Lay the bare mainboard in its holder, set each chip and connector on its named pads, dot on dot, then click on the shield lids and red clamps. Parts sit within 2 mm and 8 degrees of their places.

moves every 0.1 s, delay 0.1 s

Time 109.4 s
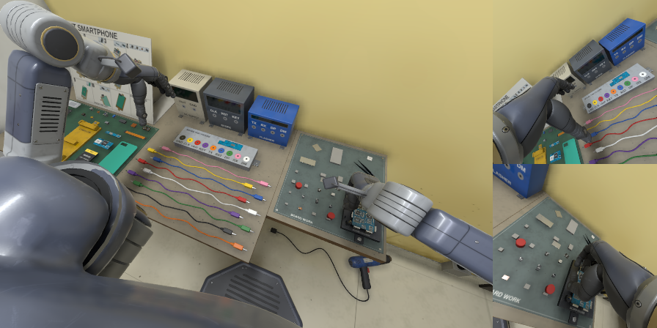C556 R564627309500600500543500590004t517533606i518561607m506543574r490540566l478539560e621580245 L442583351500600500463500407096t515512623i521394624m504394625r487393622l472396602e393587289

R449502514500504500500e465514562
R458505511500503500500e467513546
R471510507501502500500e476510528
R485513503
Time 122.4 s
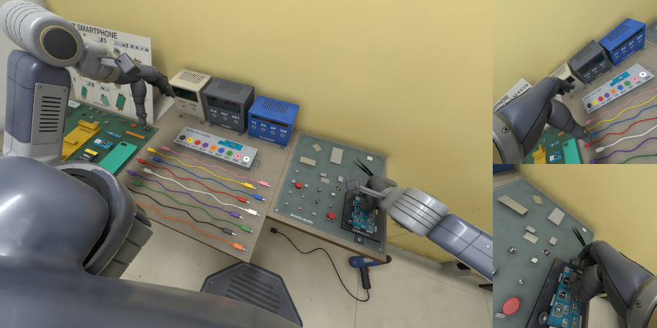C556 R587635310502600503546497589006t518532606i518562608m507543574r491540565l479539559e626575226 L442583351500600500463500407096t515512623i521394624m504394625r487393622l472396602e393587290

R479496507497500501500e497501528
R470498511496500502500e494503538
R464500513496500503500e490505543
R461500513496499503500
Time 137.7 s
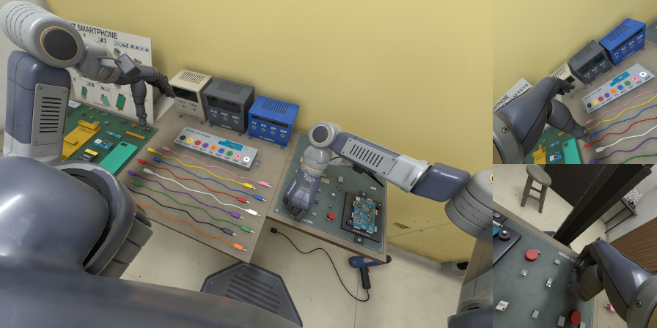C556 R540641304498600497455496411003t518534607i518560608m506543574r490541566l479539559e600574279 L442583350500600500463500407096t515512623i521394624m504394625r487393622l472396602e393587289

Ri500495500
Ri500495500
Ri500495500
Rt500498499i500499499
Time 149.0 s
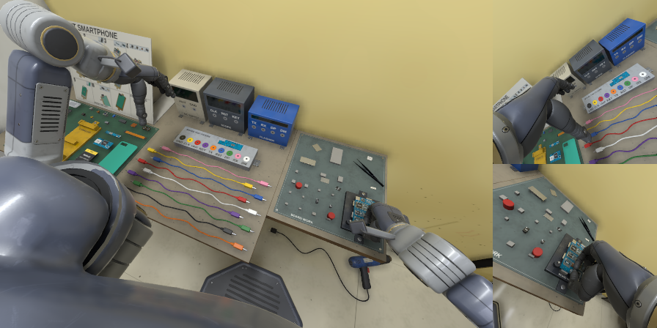C556 R582636290501600503538497592000t517535606i519554608m507544568r490541561l479540555e619585201 L442583351500600500463500407096t515512623i521394624m504394625r487393622l472396602e393587290

R499502500
R500501500
hold
R500500499
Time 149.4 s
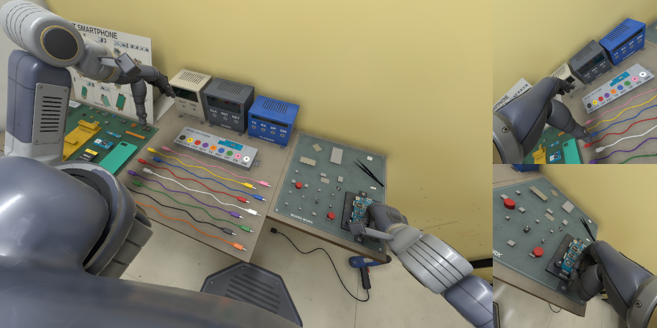C556 R582637291501600504537496593000t517535606i519554608m507544568r490541561l479540555e619585201 L442583351500600500463500407096t515512623i521394624m504394625r487393622l472396602e393587290

hold
hold
hold
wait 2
Re493511497
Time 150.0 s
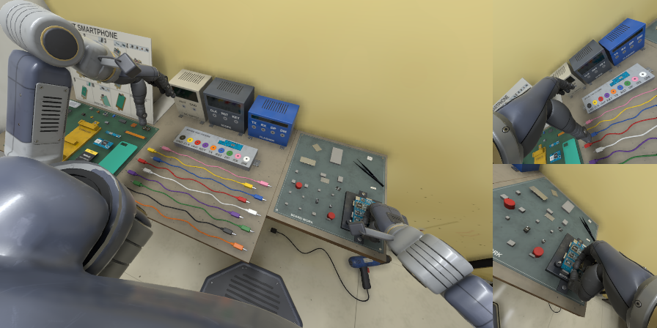C556 R582637290501600504537496593000t517535606i519554608m507544568r490541561l479540555e619585200 L442583351500600500463500407096t515512623i521394624m504394625r487393622l472396602e393587290

Re484525491
Re478531489
Rt501503498i500498499e476530491
Re475528492
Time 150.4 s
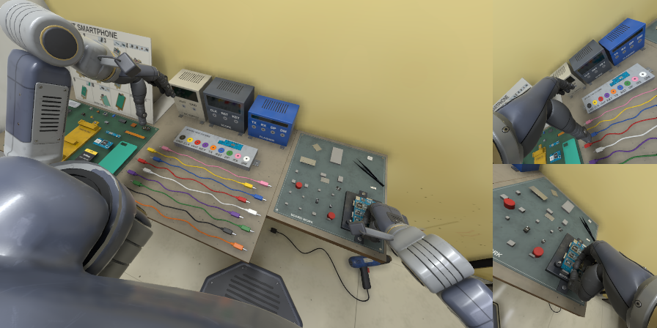C556 R581636290501600504537496593000t517535606i519554608m507544568r490541561l479540555e610597196 L442583351500600500463500407096t515512623i521394624m504394625r487393622l472396602e393587290

Re474527493
Rt500502499i500499500e479521497
Rt499500500i500499500
Rt500498500i500502500
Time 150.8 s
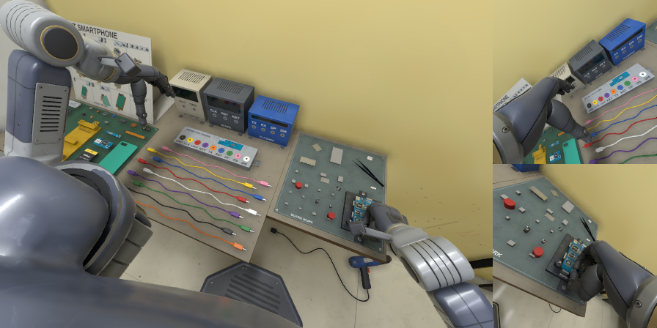C556 R582636291501600504537496593000t518536606i519554608m507544568r490541561l479540555e602605194 L442583351500600500463500407096t515512623i521394624m504394625r487393622l472396602e393587290

Rt500497500i500503499
Rt500495500i499507499m500500501r500500501
Rt500494501i499509500m500500502r500500502l500500502
Rt500496500
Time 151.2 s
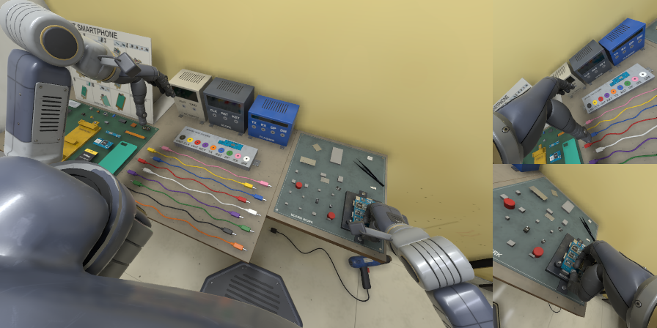C556 R582636291501600504537496593005t518532606i518559607m507544569r490541561l479540555e602605194 L442583351500600500463500407096t515512623i521394624m504394625r487393622l472396602e393587290

Rm500500502r500500502
Rm500500504r500500502l500500501
Rr500500502l500500501
Rr500500502
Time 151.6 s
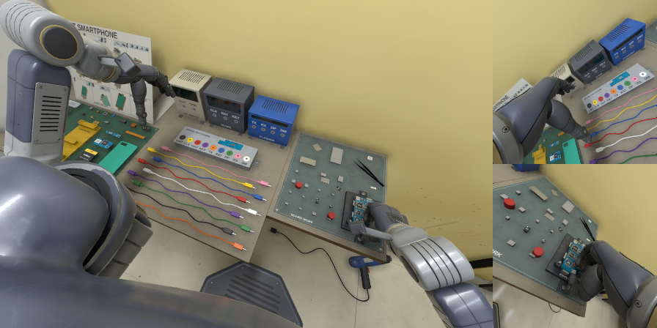C556 R582636291501600504537496593010t518529606i518565608m507544573r490541564l478540558e602605194 L442583351500600500463500407096t515512623i521394624m504394625r487393622l472396602e393587290

hold
R500499499r500499501l501499501
R500497499r500499501
R500496500500499500500
R500496501500496500500
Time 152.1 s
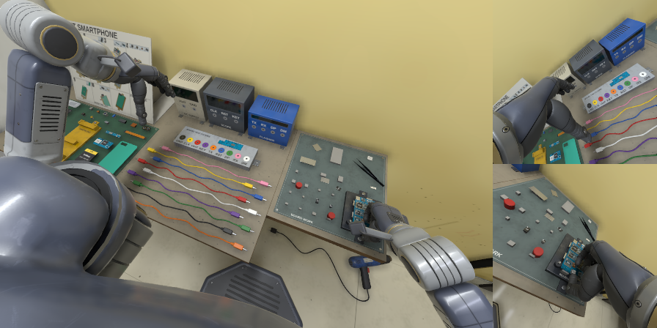C556 R581636291501600504537496593011t518529606i518565608m507544574r490540566l479539559e603605194 L442583351500600500463500407096t515512623i521394624m504394625r487393622l472396602e393587290

R499497503500491500500
R498498506500485500500
R498499510500478500500
R497500513500472500500
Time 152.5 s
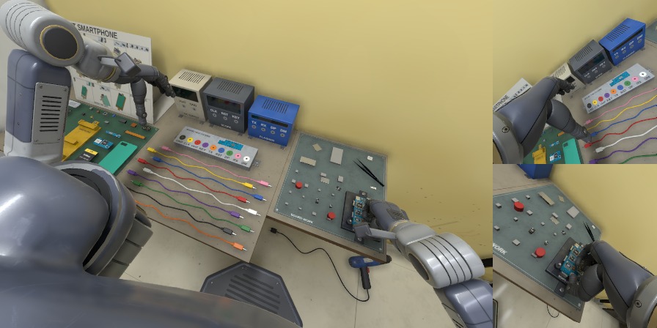C556 R581635293501600503520497598011t518529606i518565608m507544574r490540566l479539559e609599195 L442583351500600500463500407096t515512623i521394624m504394625r487393622l472396602e393587290

R496501515500466500500
R495500518500460500500e531460524
R496499520500457501500e527464533
R496499522501456501500e518479540
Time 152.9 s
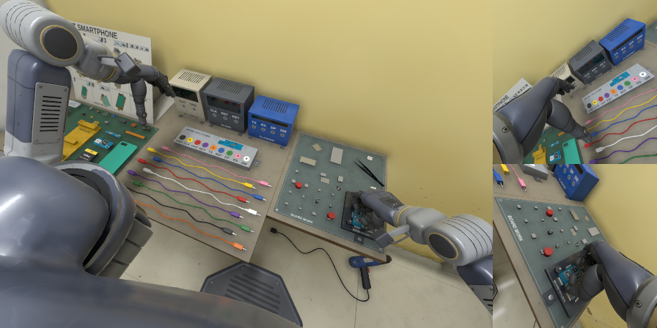C556 R579635300500600502465498594011t518529606i518565608m507544574r490540566l479539559e621583206 L442583351500600500463500407096t515512623i521394624m504394625r487393622l472396602e393587290

R495499522501456501500e507500546
R494499521501455501500
R493499520501454500500
R493499521501454500500
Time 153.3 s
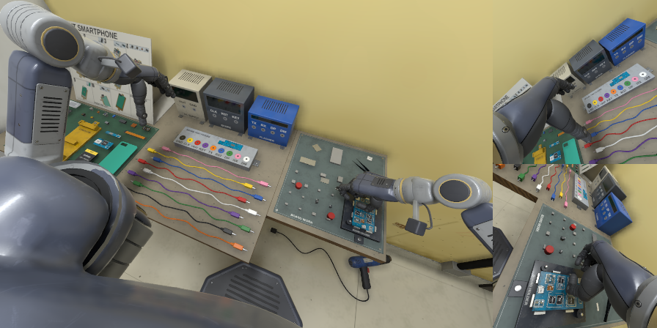C556 R577635310497600502414497551011t518529606i518565608m507544574r490540566l479539559e623584228 L442583351500600500463500407096t515512623i521394624m504394625r487393622l472396602e393587290

R494499520500457500500e491492564
R495500517500462500500e488488558
R496500514500468500500e485490548
R498500511501475500500e485492538
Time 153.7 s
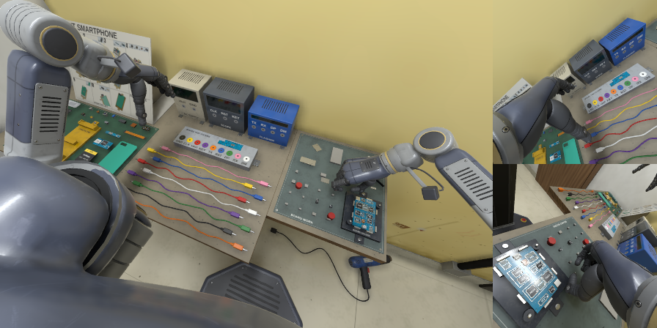C556 R574635319496600499400496492011t518529606i518565608m507544574r490540566l479539559e618579253 L442583350500600500463500407096t515512623i521394624m504394625r487393622l472396602e393587289

R498501508501482500500
R499502505500488500500
R500503502500494499500
R500502500500498499500
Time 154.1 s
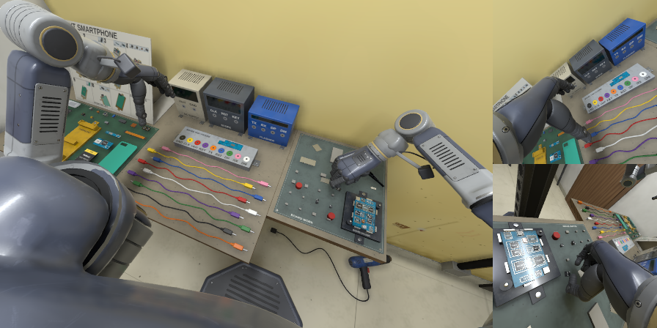C556 R573636322496600499406496467011t518529606i518565608m507544574r490540566l479539559e614578262 L442583350500600500463500407096t515512623i521394624m504394625r487393622l472396602e393587289

hold
hold
R501507498
R501514498
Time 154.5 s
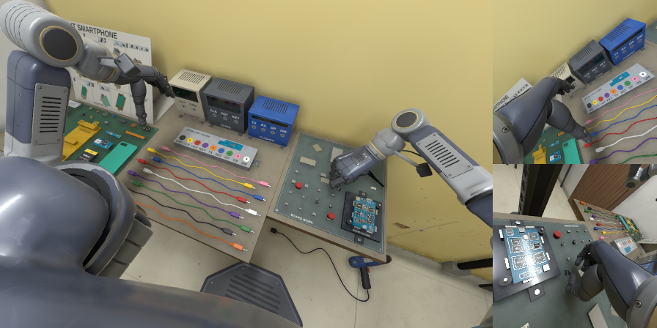C556 R573636322497600499406497466011t518529606i518565608m507544574r490540566l479539559e613579262 L442583350500600500463500407096t515512623i521394624m504394625r487393622l472396602e393587289

R500514499
R499511499
R500508499
R500504499
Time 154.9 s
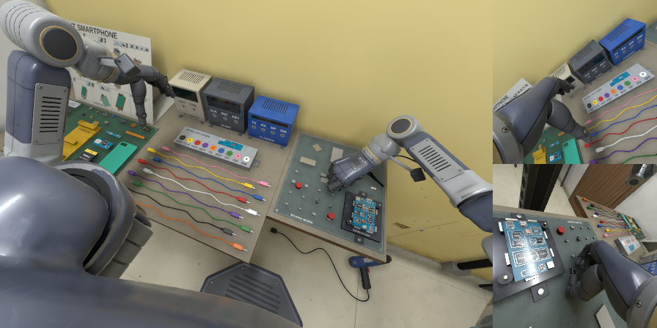C556 R573642322497600498406496466011t518529606i518565608m507544574r490540566l479539559e612581262 L442583350500600500463500407096t515512623i521394624m504394625r487393622l472396602e393587289

R500501499
hold
R500501499t500500501
hold
Rt500504501i500496500
Rt500505500i500495500
hold
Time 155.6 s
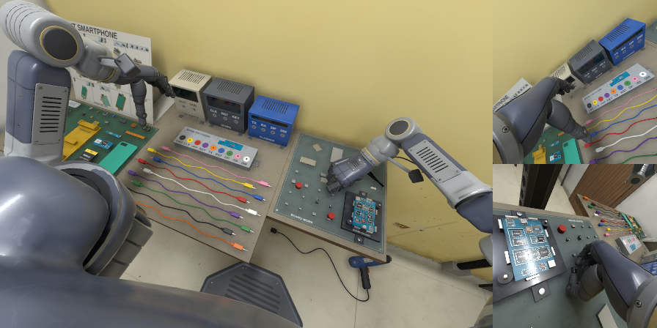C556 R574643322497600499406497467008t518530606i518563608m507544574r490540566l479539559e612581262 L442583351500600500463500407096t515512623i521394624m504394625r487393622l472396602e393587290

Ri501495500
Ri501495500
Rt500502500
Rt500502501i500496501
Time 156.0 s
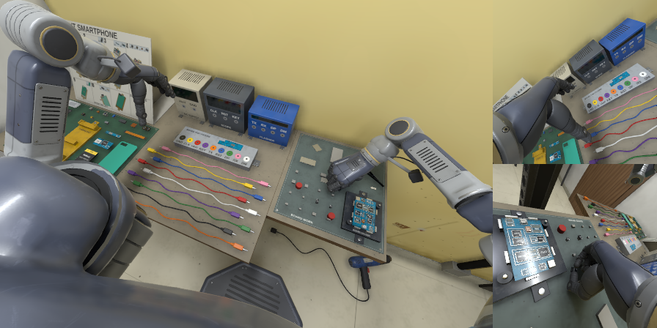C556 R573643322497600499406497467002t518534606i519557608m507544574r490540566l479539559e612581262 L442583351500600500463500407096t515512623i521394624m504394625r487393622l472396602e393587290

Rt500500499i500499499
Rt500502498i500497498m500500497r500500497l500500498
hold
Rt501504499i501496499m500500497r500500497l501500497
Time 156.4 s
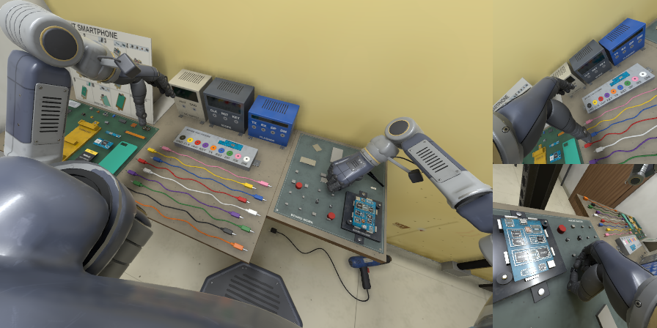C556 R573643322497600499406497466002t518534606i519557607m507544572r490540565l479539558e612582262 L442583351500600500463500407096t515512623i521394624m504394625r487393622l472396602e393587290

R500497499m500500497r500500497
R501493498500501500500m500500497l501501498
R504486494500506500500t500504498m500500497r500500497l500500498e509494489
R508482488501513500500e516494477
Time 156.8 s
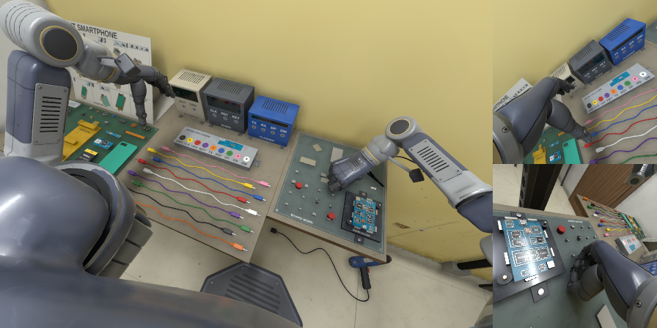C556 R574641322497600498405497468001t518534606i519556608m507544569r490540561l479540555e614580260 L442583350500600500463500407096t515512623i521394624m504394625r487393622l472396602e393587289

R515484480501523500500m500500497r500501497l500500498e522499457
R520489473500532501500e522505441
R522495469500537501500e516510433
R520499471500536500500m500501499r500501499l500501499e509508434
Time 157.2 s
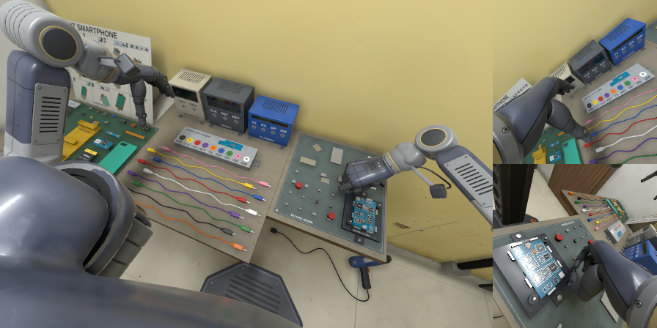C556 R581635313497600500400497507001t518534606i519557608m507544565r490541558l479540553e623582235 L442583350500600500463500407096t515512623i521394624m504394625r487393622l472396602e393587289

R515501478500527500500
R509502486500517501500
R504502493500508501500
hold
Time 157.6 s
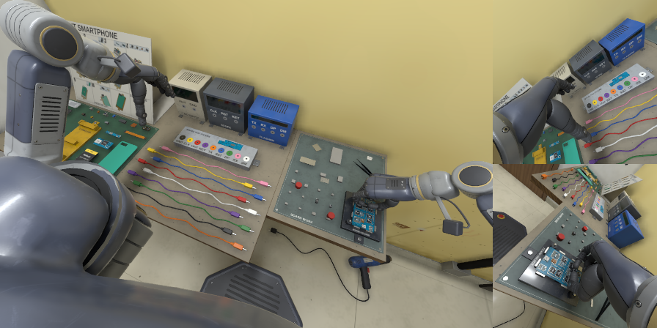C556 R586636305496600502409496542002t518534606i519557608m507545565r490541558l478541552e623584220 L442583351500600500463500407096t515512623i521394624m504394625r487393622l472396602e393587290

R501500499500500499500
R500500499
hold
hold
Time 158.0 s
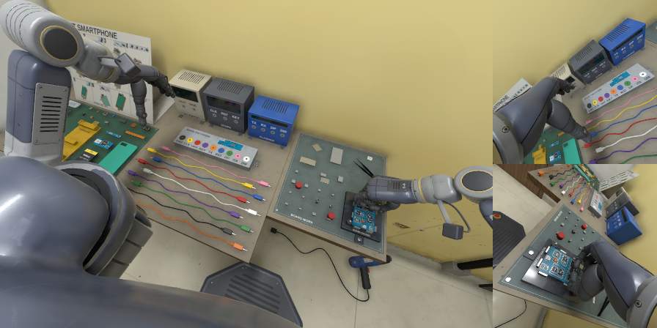C556 R586636305497600502410497543002t518534606i519557608m507545565r490541558l478541552e623584220 L442583351500600500463500407096t515512623i521394624m504394625r487393622l472396602e393587290

R500500499500502500500
R500501500500504500500
R500502500
R500501499500501500500
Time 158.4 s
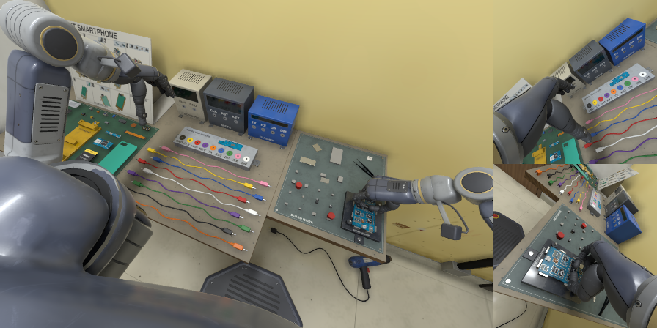C556 R586636305497600502411497546002t518534606i519557608m507545565r490541558l478541552e623584219 L442583351500600500463500407096t515512623i521394624m504394625r487393622l472396602e393587290

hold
hold
Rt500502499i500497498r500501500
Rt500501499i500499499
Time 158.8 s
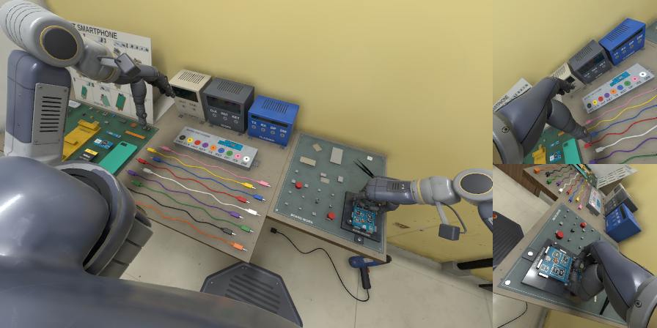C556 R587637305497600502411497546002t518534606i519557608m507545565r490542558l478541552e623585219 L442583351500600500463500407096t515512623i521394624m504394625r487393622l472396602e393587290

Rt500499500i500501500r500499500
Rt500498500i500502500r500499500
Rt500496501i500504500
Rt500494501i499508500m500499504r500500502l500499502
